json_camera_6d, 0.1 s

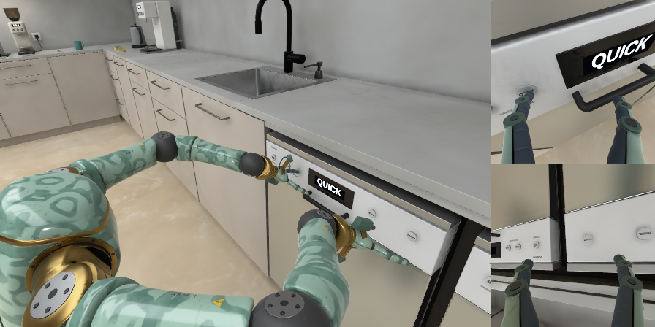R 279 157 568, 90 25 37, -23 -45 86, 83, tips 0 -50 96, 0 49 97. L 166 54 861, 86 30 41, 16 61 -78, 83, tips 0 50 96, 0 -48 97. Camera 1225, -5 -88 -47
{"right": {"position": [0.279, 0.157, 0.568], "rotation": [-0.379, 0.858, 0.347, -0.231, -0.451, 0.862], "gripper": 0.083, "thumb": [0.000, -0.050, 0.096], "index": [0.000, 0.049, 0.097]}, "left": {"position": [0.166, 0.054, 0.861], "rotation": [0.479, -0.739, -0.474, 0.161, 0.605, -0.780], "gripper": 0.083, "thumb": [0.000, 0.050, 0.096], "index": [0.000, -0.048, 0.097]}}

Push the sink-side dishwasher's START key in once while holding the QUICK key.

{"right": {"position": [0.317, 0.178, 0.568], "rotation": [-0.379, 0.858, 0.346, -0.231, -0.450, 0.862], "gripper": 0.083, "thumb": [0.000, -0.049, 0.096], "index": [0.000, 0.049, 0.097]}, "left": {"position": [0.170, 0.054, 0.863], "rotation": [0.480, -0.727, -0.492, 0.131, 0.613, -0.779], "gripper": 0.083, "thumb": [0.000, 0.050, 0.096], "index": [0.000, -0.050, 0.096]}}
